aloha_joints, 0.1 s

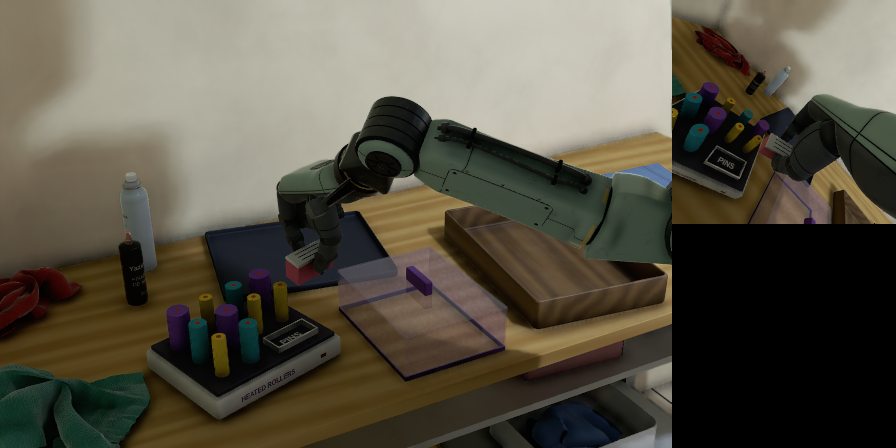R joints -42 -15 124 -32 -73 36, 441 192 134, 19 -7 -98, 98 8 18, 10, tips 20 35 148, 22 76 150, 8 53 76, -14 51 67. Torso joints 646. Base. Camera -453 753 691, 75 -50 -44, -57 -82 -3
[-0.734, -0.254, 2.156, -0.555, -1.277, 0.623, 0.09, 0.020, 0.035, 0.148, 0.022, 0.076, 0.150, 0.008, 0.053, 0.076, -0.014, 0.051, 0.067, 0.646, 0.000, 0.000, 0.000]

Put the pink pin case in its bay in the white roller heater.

[-0.883, -0.243, 2.101, -0.629, -1.290, 0.731, 0.00, 0.022, 0.051, 0.144, 0.024, 0.061, 0.145, 0.008, 0.053, 0.076, -0.014, 0.051, 0.068, 0.646, 0.000, 0.000, 0.000]
